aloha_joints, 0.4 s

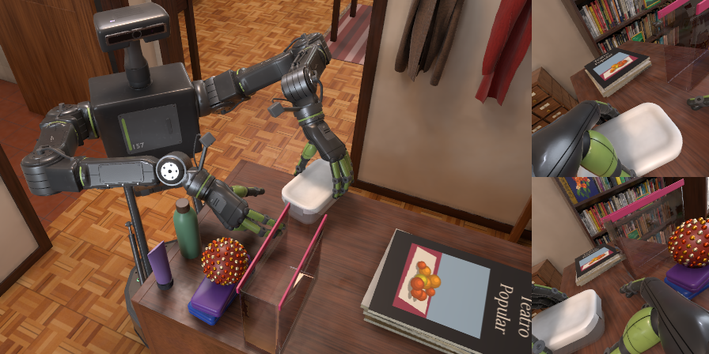R joints 106 9 -91 77 -106 36 -74, 572 194 1216, -1 86 -51, 100 0 -2, 96, tips 15 -12 123, 24 105 124, 6 106 125, -10 40 66, -21 39 60. L joints -36 128 58 92 91 -73 70, 548 321 1233, 15 -20 -97, -86 -51 -3, 94, tips 15 9 124, 21 -99 124, 4 -100 125, -12 -100 122, -28 -105 101. Torso joints 426. Camera 1224 -35 1955, -69 24 -68, 33 94 -1
[-0.630, 2.231, 1.004, 1.599, 1.592, -1.281, 1.218, 0.98, 0.015, 0.009, 0.124, 0.021, -0.099, 0.124, 0.004, -0.100, 0.125, -0.012, -0.100, 0.122, -0.028, -0.105, 0.101, 1.857, 0.154, -1.581, 1.344, -1.851, 0.624, -1.288, 1.00, 0.015, -0.012, 0.123, 0.024, 0.105, 0.124, 0.006, 0.106, 0.125, -0.010, 0.040, 0.066, -0.021, 0.039, 0.060, 0.426]

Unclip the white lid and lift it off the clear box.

[-0.635, 2.211, 1.015, 1.608, 1.616, -1.257, 1.150, 0.82, 0.014, -0.031, 0.126, 0.021, -0.077, 0.126, 0.004, -0.085, 0.125, -0.013, -0.094, 0.122, -0.028, -0.105, 0.101, 1.857, 0.153, -1.581, 1.343, -1.851, 0.624, -1.289, 1.00, 0.015, -0.012, 0.123, 0.024, 0.105, 0.124, 0.005, 0.106, 0.125, -0.010, 0.040, 0.066, -0.021, 0.039, 0.060, 0.426]
